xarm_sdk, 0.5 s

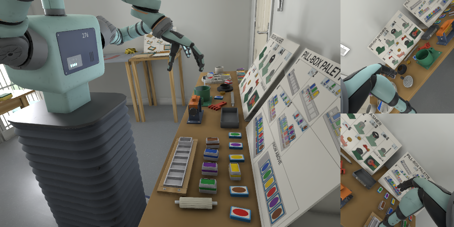R 469 4 240, 0 0 -100, 100 0 0, 81, tips 13 -10 103, 18 89 104, 3 90 105. L 315 471 192, 0 0 -100, -100 0 0, 81, tips 13 10 103, 18 -89 104, 3 -89 105. Base. Camera 637 -616 386, -32 85 -42, 95 30 -11
right.set_servo_cartesian([468.8, 3.9, 240.2, -179.8, 0.1, 89.9])
right.set_gripper_position(850)
right.move_thumb(12.6, -10.3, 103.3)
right.move_index(17.8, 89.0, 104.3)
right.move_middle(3.4, 89.6, 105.3)
left.set_servo_cartesian([315.3, 471.1, 191.7, 179.9, 0.0, -89.9])
left.set_gripper_position(850)
left.move_thumb(12.7, 10.3, 103.3)
left.move_index(17.8, -89.0, 104.3)
left.move_middle(3.4, -89.5, 105.3)
base.move(0.0, 0.0, 0.0)

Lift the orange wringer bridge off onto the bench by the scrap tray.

right.set_servo_cartesian([467.9, 4.1, 240.9, -179.9, 0.2, 89.9])
left.set_servo_cartesian([314.3, 471.4, 191.9, 179.9, 0.0, -89.9])
base.move(-0.7, 104.7, 3.7)
